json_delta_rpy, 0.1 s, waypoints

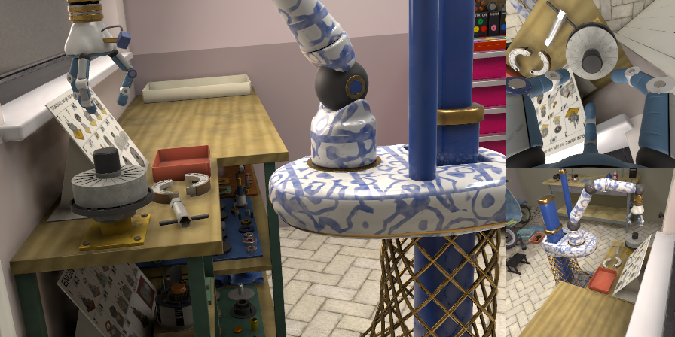R 541 116 1060, 0 -1 -100, 94 34 0, 64, tips 0 -40 142, 34 20 142, -34 20 142. Camera 325 1209 1225, -5 -96 -28, -99 8 -7

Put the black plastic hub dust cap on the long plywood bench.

{"arm": {"position": {"x": 0.2, "y": 1.5, "z": -42.2}, "rotation": {"roll": 0.0, "pitch": -0.2, "yaw": 0.1}, "grip": 0.33, "thumb": {"thumb_x": 0.0, "thumb_y": 6.7, "thumb_z": -2.6}, "index": {"index_x": -6.2, "index_y": -3.6, "index_z": -1.7}, "middle": {"middle_x": 6.2, "middle_y": -3.1, "middle_z": -1.7}}}
